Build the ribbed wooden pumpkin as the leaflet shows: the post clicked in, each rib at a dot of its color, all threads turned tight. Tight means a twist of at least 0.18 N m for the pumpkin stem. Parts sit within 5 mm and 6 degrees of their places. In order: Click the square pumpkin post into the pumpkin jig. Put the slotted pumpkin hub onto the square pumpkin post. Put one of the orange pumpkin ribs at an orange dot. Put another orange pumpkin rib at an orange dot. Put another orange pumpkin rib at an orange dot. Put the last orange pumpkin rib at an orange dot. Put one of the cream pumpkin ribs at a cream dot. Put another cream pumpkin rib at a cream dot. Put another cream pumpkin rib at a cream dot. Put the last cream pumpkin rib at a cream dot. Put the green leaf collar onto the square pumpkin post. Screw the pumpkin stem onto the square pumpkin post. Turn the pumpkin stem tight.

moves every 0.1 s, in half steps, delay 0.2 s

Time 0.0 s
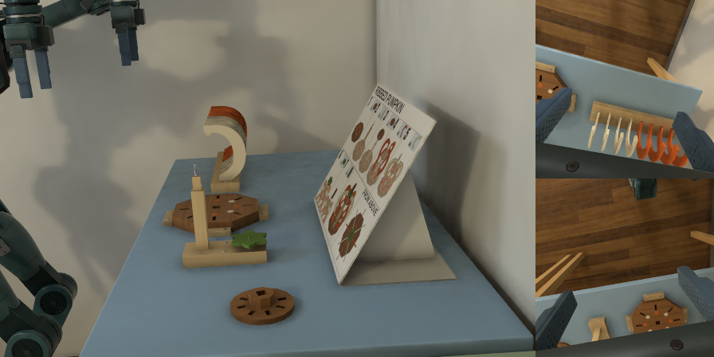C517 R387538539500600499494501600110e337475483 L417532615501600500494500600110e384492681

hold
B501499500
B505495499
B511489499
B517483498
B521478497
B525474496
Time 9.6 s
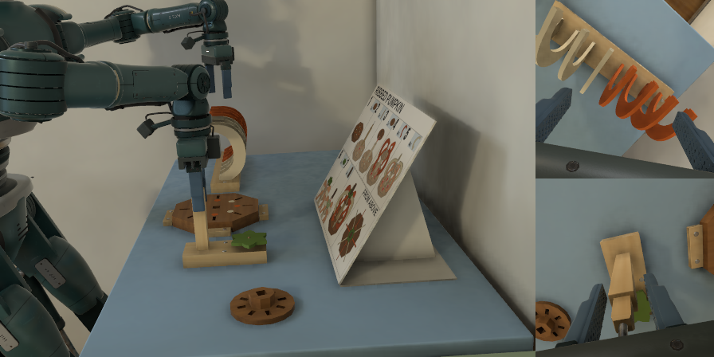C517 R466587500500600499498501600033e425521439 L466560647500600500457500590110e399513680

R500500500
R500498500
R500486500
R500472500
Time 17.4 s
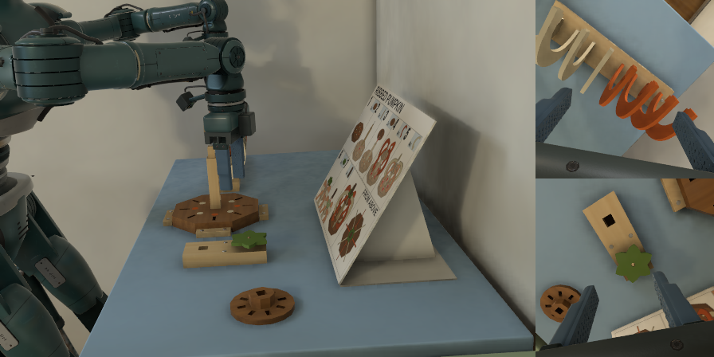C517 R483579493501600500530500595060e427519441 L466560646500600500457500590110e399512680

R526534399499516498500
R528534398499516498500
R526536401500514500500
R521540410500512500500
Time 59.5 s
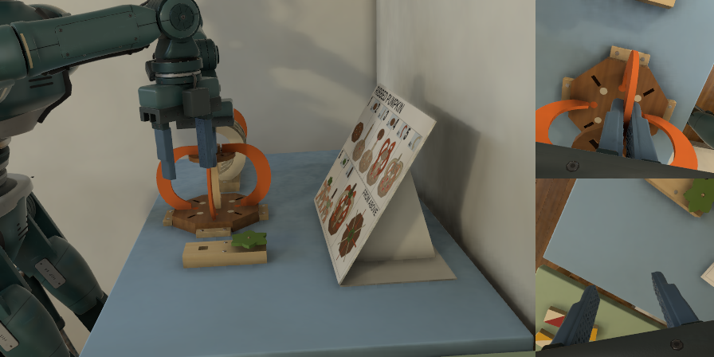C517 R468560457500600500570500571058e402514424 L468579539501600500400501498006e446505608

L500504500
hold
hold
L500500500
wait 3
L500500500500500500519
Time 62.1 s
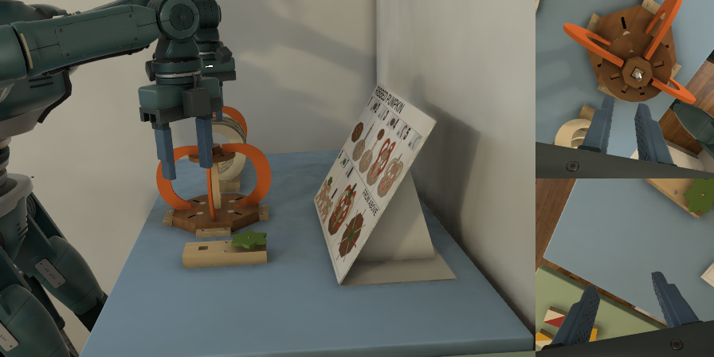C517 R468560457500600500570500571058e402514424 L468560569500600500407500464025e437493639

L501506607501464502500e454504578
L501506607501464502500
L502504605503466501500
L502504605503466501500
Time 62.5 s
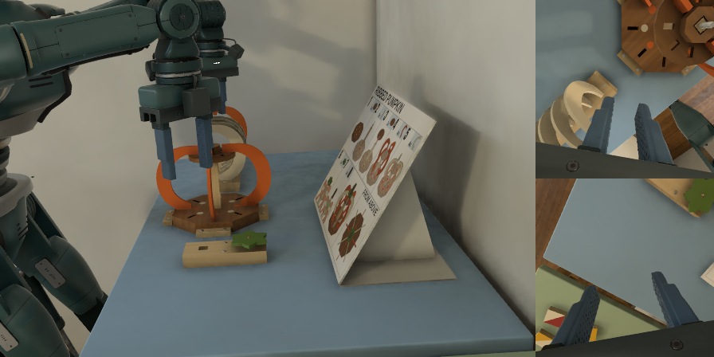C517 R468560457500600500570500571058e402513424 L468562592499600500420499441025e427495656

L502504605501464502500
L501504607501464502500
L501504607503464501500
L500504606503464501500e447512541
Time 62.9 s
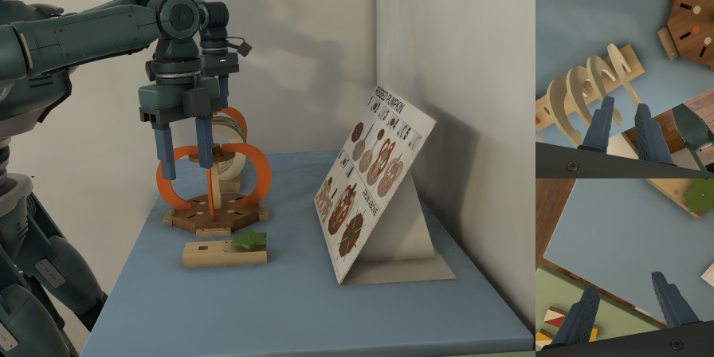C517 R468560457500600500570500571058e402514424 L468562614498600500438499422025e415498669

L502504605500464500500e449512536
L502504605500464500500
L500504606503464501500
L500504606503464501500
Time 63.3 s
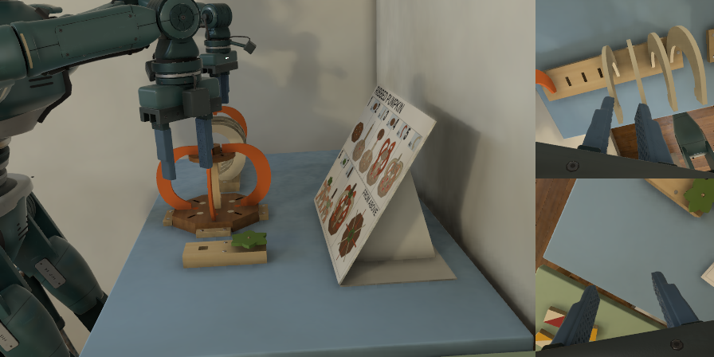C517 R468560457500600500570500571058e402514424 L468563637498600499460499408025e404502676

L502504605503466501500
L501510603501466502500
L502522600503466501500
L502538582503472501500e489510506
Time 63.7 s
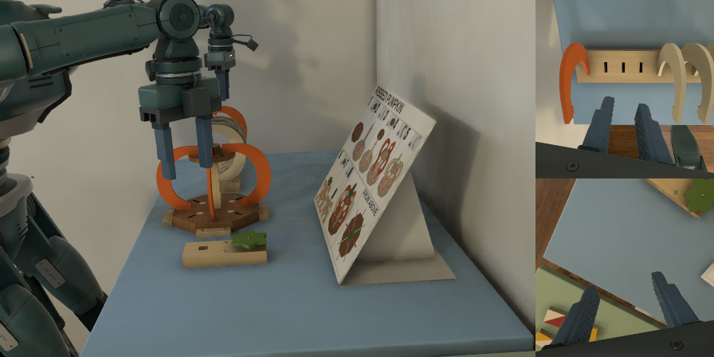C517 R468560457500600500570500571058e402514424 L468564659498600500485499401025e397506681

L501558545e496508502
L501564515500496500500
L501554502
L502534499
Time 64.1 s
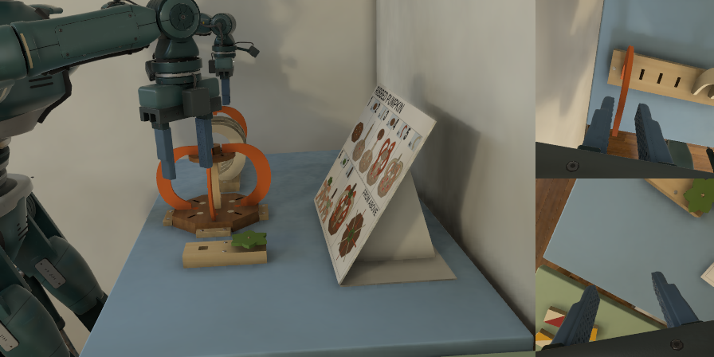C517 R468560457500600500570500571058e402514424 L468574673497600500501500400025e396508681

hold
hold
hold
L500500500
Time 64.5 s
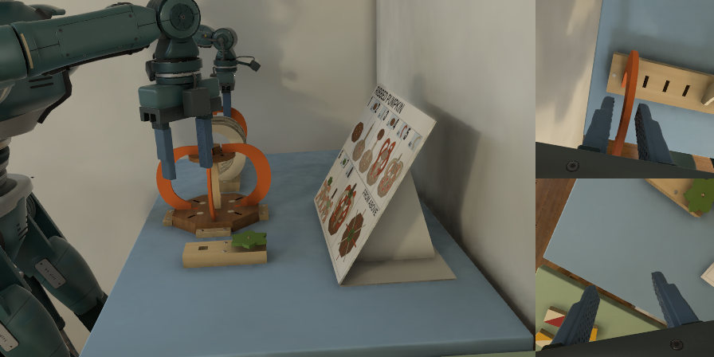C517 R468560457500600500570500571058e402514424 L468580673497600500502500400025e397509681

L500500500500500500476
hold
L500502500502498499500
hold
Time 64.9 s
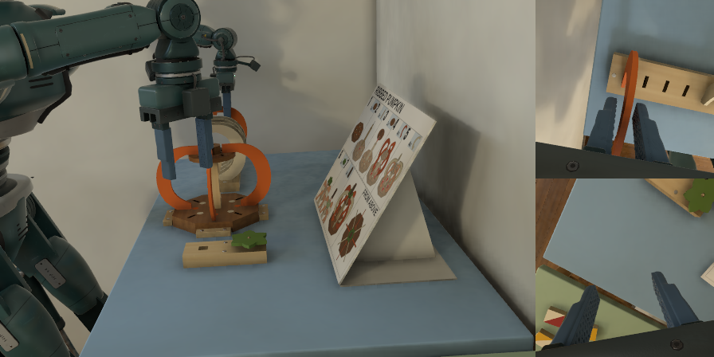C517 R468560457500600500570500571058e402514424 L468580673497600500502500400010e397510681

hold
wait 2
L498488501
L498472501
L500450500
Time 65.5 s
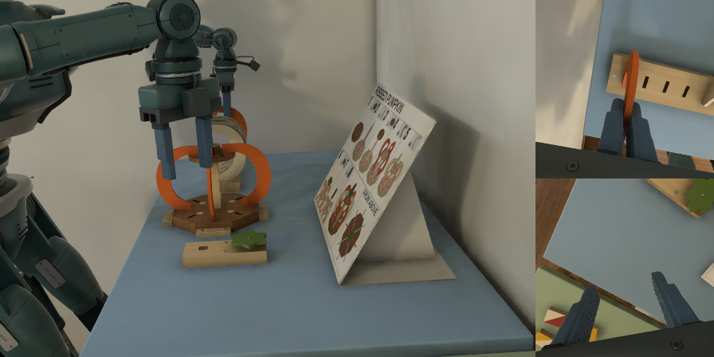C517 R468560457500600500570500571058e402514424 L468580673497600500503501400006e396509681

L500432500
L500412496501498502500
L501396488500494500500
L500392473500488500500e507464492
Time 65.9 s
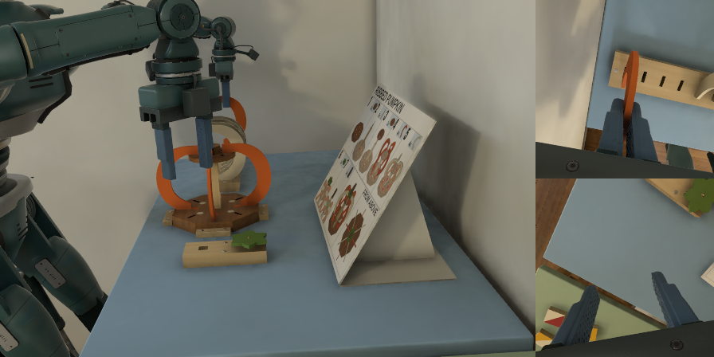C517 R468560457500600500570500571058e402514424 L468568673497600501503501400006e395507681

L499398458500480500500
L500414439501470502500
L499432424500460500500
L499452411502454499500
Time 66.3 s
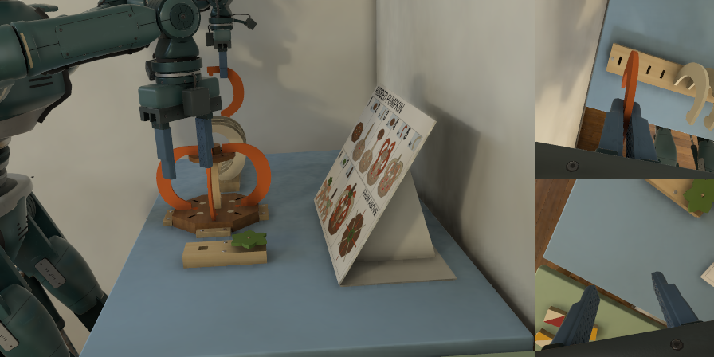C517 R468560457500600500570500571058e402514424 L468546666498600500514501401006e397500679

L498468404502452499500
L497478403500450500500e525470478
L498484400499448498500e525464474
L498488400501446497500
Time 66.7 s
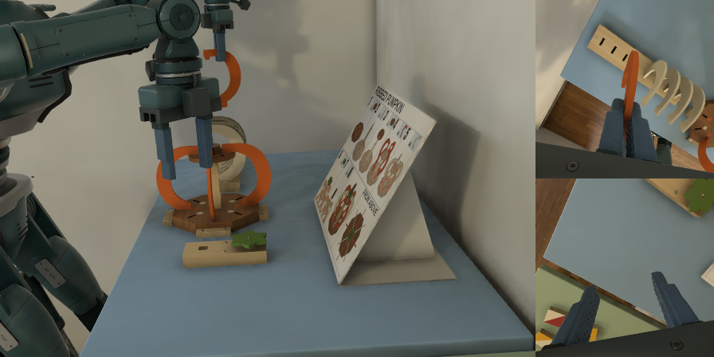C517 R468560457500600500570500571058e402514424 L468537647498600501546501411006e402494675

L498488400502446499500
L498488400500448500500
L498488400499448498500
L496490401499448498500
